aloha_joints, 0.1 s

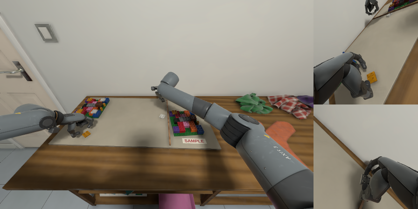R joints 74 24 -61 63 47 -61 45, 764 4 73, 6 2 -100, 98 20 6, 14, tips 17 25 108, 26 66 110, 6 44 65, -13 41 58. L joints 56 114 -76 124 100 -27 -3, 493 408 42, 0 0 -100, -92 40 0, 21, tips 17 -20 107, 26 -73 109, 6 -44 75, -13 -40 67. Torso joints 537. Base. Head 3 38. Camera 137 5 505, 79 4 -61, 5 -100 0
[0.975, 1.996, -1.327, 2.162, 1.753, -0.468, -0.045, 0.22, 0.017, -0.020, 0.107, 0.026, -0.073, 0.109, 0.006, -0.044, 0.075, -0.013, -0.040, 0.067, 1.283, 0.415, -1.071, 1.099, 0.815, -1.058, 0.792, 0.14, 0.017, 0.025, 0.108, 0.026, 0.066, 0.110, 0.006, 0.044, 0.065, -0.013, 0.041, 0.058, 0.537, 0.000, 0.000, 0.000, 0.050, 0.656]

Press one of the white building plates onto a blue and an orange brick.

[0.975, 1.995, -1.327, 2.161, 1.751, -0.468, -0.044, 0.22, 0.018, -0.020, 0.108, 0.026, -0.073, 0.108, 0.006, -0.043, 0.075, -0.013, -0.040, 0.066, 1.273, 0.522, -1.043, 1.201, 0.947, -1.042, 0.613, 0.00, 0.017, 0.028, 0.106, 0.025, 0.061, 0.108, 0.006, 0.044, 0.066, -0.013, 0.041, 0.058, 0.537, 0.000, 0.000, 0.000, 0.049, 0.656]
